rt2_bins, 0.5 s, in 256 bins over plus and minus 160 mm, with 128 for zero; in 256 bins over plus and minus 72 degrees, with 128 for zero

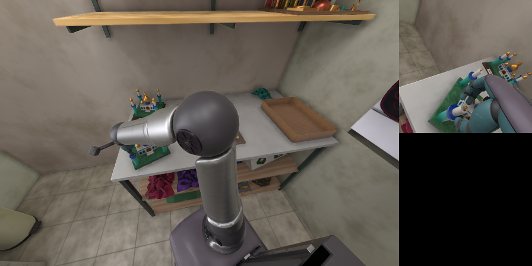R 518 224 950, 3 -2 -100, 98 20 3, 32, tips 15 23 124, 24 70 125, 6 70 125, -10 40 65, -21 39 59. Base. Camera 14 116 1466, 62 -34 -71, -47 -88 0

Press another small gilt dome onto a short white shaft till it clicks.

0 136 71 172 128 129 123 172 128 128 128 128 128 128 128 128 128 128 128 128 128 128 128 128 128 128
